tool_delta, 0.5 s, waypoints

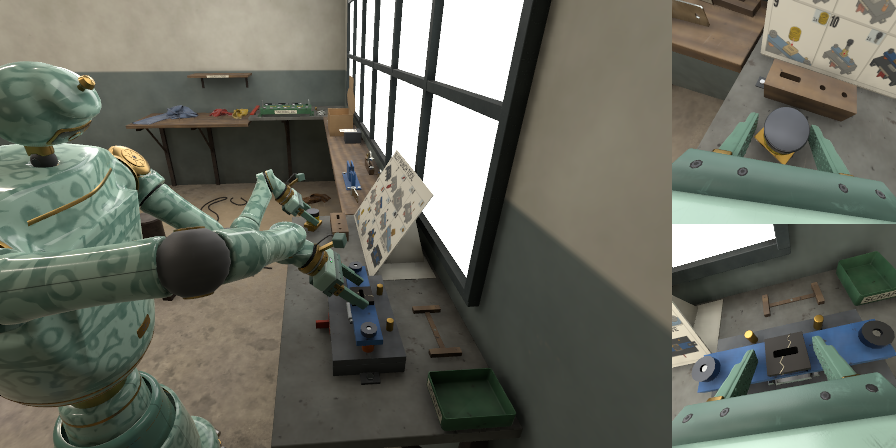R 53 511 646, 76 65 4, 6 -1 -100, 75. L -82 568 1144, 71 69 13, 17 0 -98, 68. Base. Camera 615, 0 46 89, 100 0 0

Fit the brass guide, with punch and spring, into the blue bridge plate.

R500500500 L501501498486500513500 B500500500
